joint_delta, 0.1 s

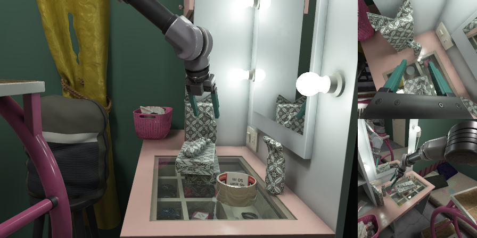R joints -79 69 -48 88 86 59 65, 652 520 154, 6 52 -85, 99 -13 0, 59. Camera 861 -389 303, -31 93 -18, 95 32 2

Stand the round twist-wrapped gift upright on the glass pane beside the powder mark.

R503520509468521485516500
